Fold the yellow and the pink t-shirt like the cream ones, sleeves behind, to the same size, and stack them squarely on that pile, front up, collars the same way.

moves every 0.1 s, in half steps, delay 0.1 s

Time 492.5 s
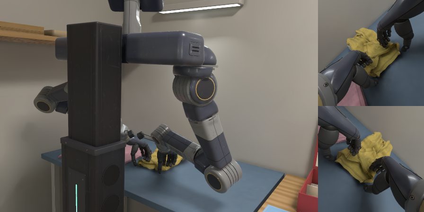C509 R510620544494599515534488593046t515518624i521578625m504580625r487577622l473579610e556589454 L485620559515599500420511440049t515484624i521421625m504419625r488422621l472421609e382547540

R502502504t501521496i500489499m500493499r500497500l500497500 L502504504t502478496i500510499m500506499r500503500l500502500
R502500502i500491499m500493500r500495500l500495500 Lt502477494i500513498m500509498r500505500l500504500
R502500500t500503500m500494500r500493500l500493500 L504500500t499509502i500500501m500503501r500502500l500502500
R502502500t499497502i500499500r500493500l500493500 L504502500t499509503i500498501m500499501r500505500l500505500
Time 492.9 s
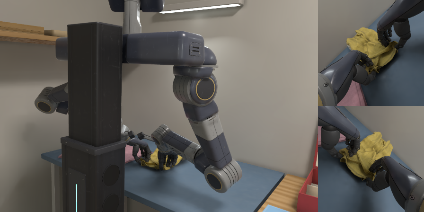C509 R510621545494599515534487593022t516534621i521568624m504573625r487572622l473574610e556589454 L486621560515599500420512441020t516464620i521432624m504427624r488426621l472424609e383548540

R502502500t499495502r500495500 L504504500t499508503i500498501m500499501r500505500l500505500
R502502502t499495502i500501501r500499500l500499500 L502506500t500502501r500504500l500504500
R502502502t499493502i500502501m500499501r500503500l500503500 L502508502t500505501m500504500r500501500l500501500
R502504502t500493502i500502501m500499501r500503500 L502506502t500501501i500501500m500501500r500502500l500502500
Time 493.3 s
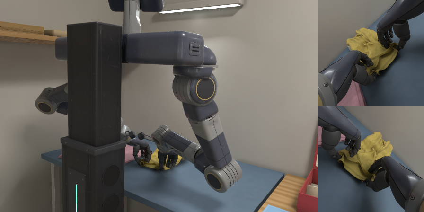C509 R511621546495599516534487593027t515529623i521569625m504571625r487570622l473572610e556589454 L486621561515599500420512441029t515473623i521430625m504427625r488430621l472428609e383548541

R502506502t500496502i500500501m500497501r500500499l500500499 L502506502t501493499i500504499m500501500
R502506502t500501500i500499500m500499500r500495500l500495500 L502506502t501483496i500509498m500503499
Rt500509498i500494499m500498499l500494500 L502506502t502474491i500514496m500507498r500501500l500501500
R502506502t501517495i500491497m500496498r500495500l500495500 L502504502t502475490i500514496m500508498r500502500l500502500
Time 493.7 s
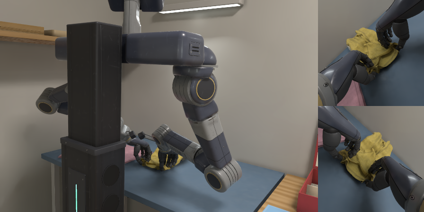C509 R511620546494599515534487593025t515529624i521567625m504570625r487567622l473568609e556589455 L487621561515599500420512441009t516458620i521438623m504430624r488432621l472430609e384549541

R504504502t502521493i500489497m500495498 L502504502i500511497m500507499r500503500l500503500
R502502502t502522491i500488496m500493498 L502504502t502488495m500506500r500504500l500504500
Rt502518492i500489497m500494499r500499500l500499500 L500504502t502487494i499512497m500505500r500504501l500504500
R502502500t502517492i499488496m500494499r500498500l500498500 Li499513496m500505499r500503501l500504500
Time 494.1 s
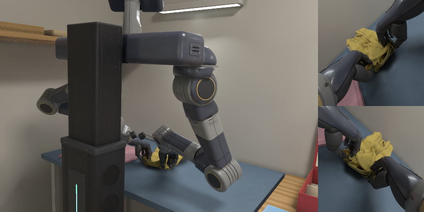C509 R511621547495599516534487593003t517545619i521561623m504565623r487564621l473566609e556588455 L488621562515599501420513441001t517454619i521438624m504436623r488436621l472434609e384549542

R502504502t502517492i499487496m500494499r500498500 L500506502t502485493i499514496m500505499r500503500l501503500
R502504502t502518491i499485495m500493498r500497500l500497500 Lm500505499r500503500l501503500
Rt502519490m500493498r500497500 L500506502t502483492i499515495m500505499
R502504502t502520489i499484494m501493498l500497500 L500506502t502480490i499517494m500506498r500502500l500502500
